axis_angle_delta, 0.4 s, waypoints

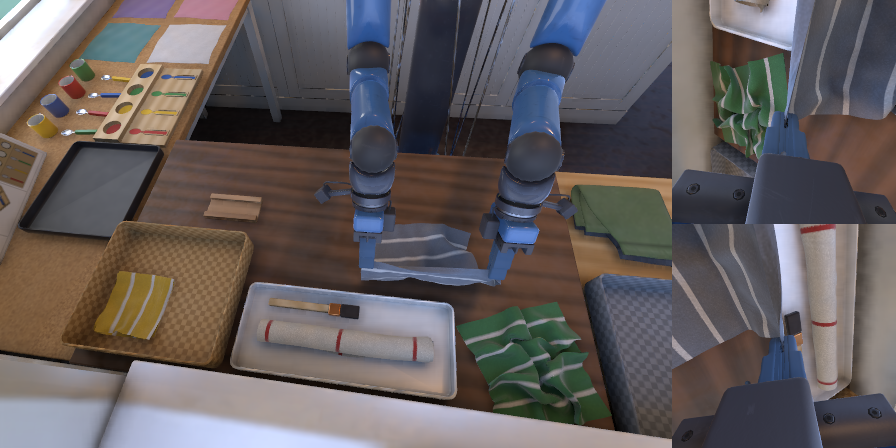R 643 -165 939, 51 1 -86, 86 1 51, 2. L 639 79 938, 51 1 -86, -86 -2 -51, 2. Base. Camera 895 -154 1540, -47 -12 -87, -13 99 -6

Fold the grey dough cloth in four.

right position: -0.6 0.0 -0.3; rotation: -1.00 0.03 -0.02 0.5; gripper: 0.0
left position: -0.7 -0.2 -0.2; rotation: 0.02 0.06 1.00 0.5; gripper: 0.1
base: 0.0 0.0 0.0
